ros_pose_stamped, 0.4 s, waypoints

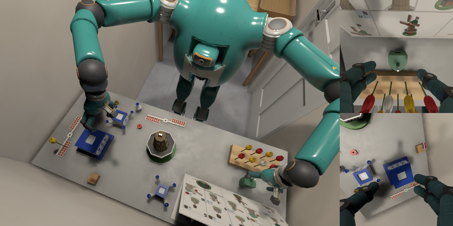R 577 -289 261, 21 -15 -97, 94 -25 24, 61, tips 0 -40 146, 12 39 147, -12 39 147. L 554 363 127, 0 1 -100, -5 -100 -1, 71, tips 0 45 145, 12 -44 147, -12 -43 147. Base. Camera 737 25 832, -44 -13 -89, -34 94 3
right_pose: {position: {x: 0.5773, y: -0.2892, z: 0.2609}, orientation: {x: 0.789, y: 0.601, z: 0.039, w: 0.123}}
right_gripper: {position: 0.0614}
right_thumb: {thumb_x: 0.0000, thumb_y: -0.0397, thumb_z: 0.1456}
right_index: {index_x: 0.0115, index_y: 0.0386, index_z: 0.1466}
right_middle: {middle_x: -0.0115, middle_y: 0.0389, middle_z: 0.1468}
left_pose: {position: {x: 0.5538, y: 0.3626, z: 0.1275}, orientation: {x: -1.000, y: 0.023, z: 0.000, w: 0.004}}
left_gripper: {position: 0.0711}
left_thumb: {thumb_x: 0.0000, thumb_y: 0.0447, thumb_z: 0.1454}
left_index: {index_x: 0.0115, index_y: -0.0435, index_z: 0.1466}
left_middle: {middle_x: -0.0115, middle_y: -0.0434, middle_z: 0.1467}
base: {forward: 0.0000, left: 0.0000, turn_left: 0.000}

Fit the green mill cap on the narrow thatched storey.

right_pose: {position: {x: 0.5774, y: -0.2894, z: 0.2606}, orientation: {x: 0.789, y: 0.601, z: 0.039, w: 0.123}}
right_gripper: {position: 0.0618}
right_thumb: {thumb_x: 0.0000, thumb_y: -0.0398, thumb_z: 0.1456}
right_index: {index_x: 0.0115, index_y: 0.0390, index_z: 0.1466}
right_middle: {middle_x: -0.0115, middle_y: 0.0395, middle_z: 0.1468}
left_pose: {position: {x: 0.5531, y: 0.3574, z: 0.0420}, orientation: {x: -1.000, y: 0.002, z: -0.001, w: 0.002}}
left_gripper: {position: 0.0716}
left_thumb: {thumb_x: 0.0000, thumb_y: 0.0455, thumb_z: 0.1454}
left_index: {index_x: 0.0115, index_y: -0.0439, index_z: 0.1466}
left_middle: {middle_x: -0.0115, middle_y: -0.0438, middle_z: 0.1467}
